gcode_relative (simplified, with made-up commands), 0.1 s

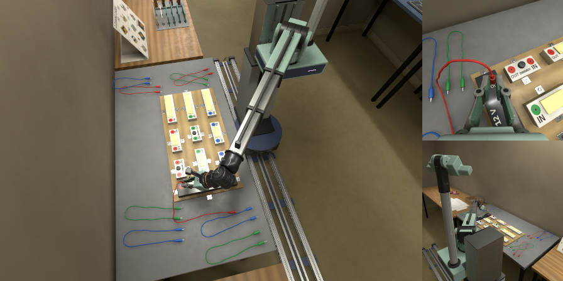R 640 -690 97, -31 -67 -68, -92 40 3, 12. Base. Camera 1033 -663 1096, -50 12 -86, 22 98 0

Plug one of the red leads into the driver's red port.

G91 G1 X-1.0 Y-5.0 Z-2.3 A-0.3 B0.2 C-0.3 S0.2
